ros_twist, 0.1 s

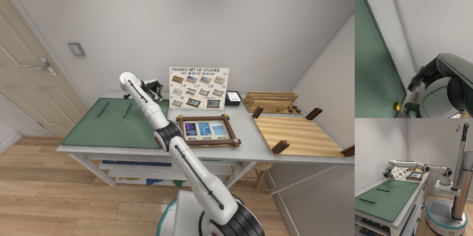R 746 406 69, 10 -64 -76, 99 15 0, 8, tips 21 51 176, 30 101 180, 2 61 104, -15 57 94, -30 56 85. Base. Camera 22 171 608, 70 10 -71, 15 -99 0

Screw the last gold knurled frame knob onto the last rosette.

twist: {linear: {x: 0.000, y: 0.000, z: 0.000}, angular: {x: 0.00, y: 0.00, z: 0.00}}
gripper: {position: 0.011}
thumb: {thumb_x: -0.002, thumb_y: -0.016, thumb_z: 0.000}
index: {index_x: 0.000, index_y: 0.000, index_z: 0.000}
middle: {middle_x: 0.000, middle_y: 0.000, middle_z: 0.000}
ring: {ring_x: -0.012, ring_y: -0.003, ring_z: -0.002}
little: {little_x: 0.000, little_y: 0.000, little_z: 0.000}
cmd_vel: {linear: {x: 0.000, y: 0.000}, angular: {z: 0.00}}
